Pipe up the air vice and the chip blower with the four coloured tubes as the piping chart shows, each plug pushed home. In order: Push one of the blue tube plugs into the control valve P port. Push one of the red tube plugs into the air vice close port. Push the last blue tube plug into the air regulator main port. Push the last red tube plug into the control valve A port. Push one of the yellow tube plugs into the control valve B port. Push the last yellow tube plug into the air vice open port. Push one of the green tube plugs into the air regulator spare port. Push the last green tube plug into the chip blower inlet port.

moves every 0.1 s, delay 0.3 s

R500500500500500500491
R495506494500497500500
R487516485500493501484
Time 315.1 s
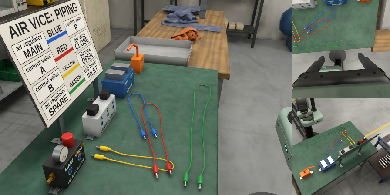C530 R555551493500600500523500597110e632500447

R479526477500485503500
R473532471500475505483
R470536466500468506500
R469537465499467507485
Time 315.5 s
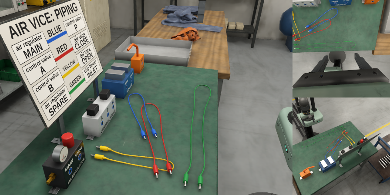C530 R551556489499600500515500599086e631500446

R469537465498467507500
R469538466498466506484
R469538466497466505500
R469537466496467505490
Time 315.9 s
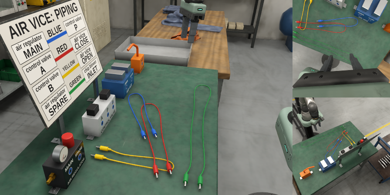C530 R537572474490599496468500595054e628501445

R469537466495467505500
R469537465494466504500
R469537466494466504500
R469537466494467503500
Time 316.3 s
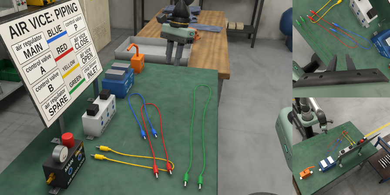C530 R523590458487598485424500566028e617505448

R470537466494467502500
R470538466493467501500
R475537470494472500500
R481535475496478500500
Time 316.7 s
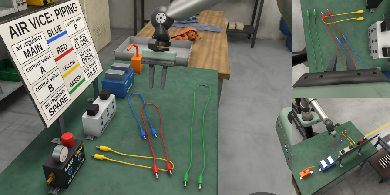C530 R510606443495596471402501518028e599515454

R489528482497485501500
R496521490
R500513496500499500500
R501507498
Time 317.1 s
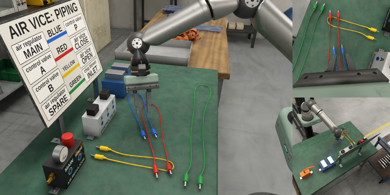C530 R499622430508593464402500478028e580534457

hold
hold
hold
R500502500500500500496
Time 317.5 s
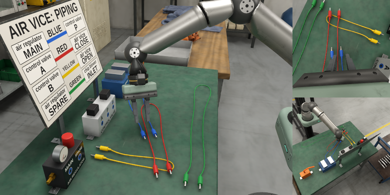C530 R499628428509593464403500475028e577538456

R501511496
R501520492
R500522493
R500520497
R500514499
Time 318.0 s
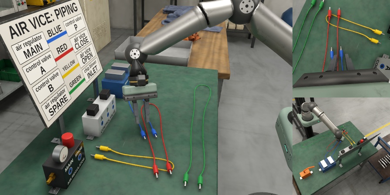C530 R499630427509593464403500475024e576539456

R500508499
hold
R500501500500499500500
R501500500500499500476
